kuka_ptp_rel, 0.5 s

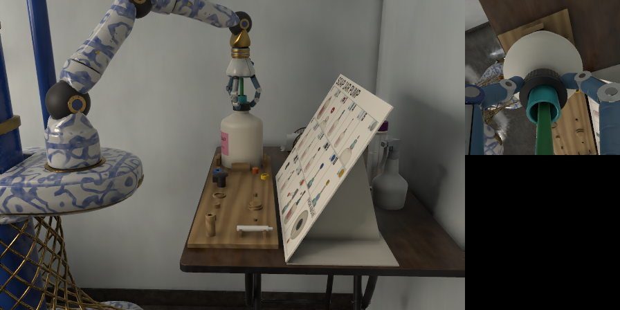R joints -46 35 -21 76 13 71 74, 508 294 218, 1 2 -100, 65 -76 -1, 50, tips 0 -33 145, 32 15 145, -27 16 144. Torso joints 468. Base. Camera 545 -1135 476, -5 96 -29, 100 4 -1

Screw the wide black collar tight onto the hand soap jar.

PTP_REL {A1 -0.54, A2 1.14, A3 -1.12, A4 0.50, A5 1.39, A6 -0.97, A7 6.36}
GRIP(35.3)
SET_index({index_x 0.2, index_y -1.1, index_z -1.0})
SET_middle({middle_x 2.1, middle_y 2.2, middle_z -0.4})
